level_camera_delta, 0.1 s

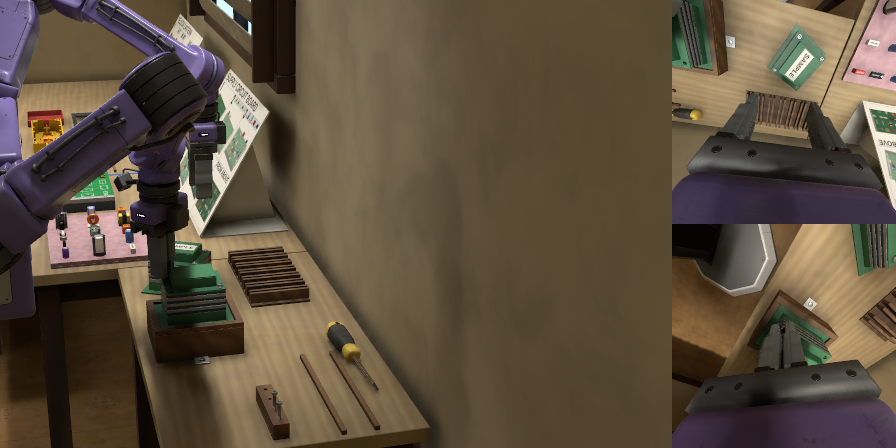R -277 696 1658, 0 100 0, 48 0 88, 8. L -235 616 1855, 0 100 0, -28 0 96, 68. Base. Camera 1591, 1 35 94, 100 -2 0

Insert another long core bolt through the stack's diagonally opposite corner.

R500500500500500500510 L500500500 B500500500
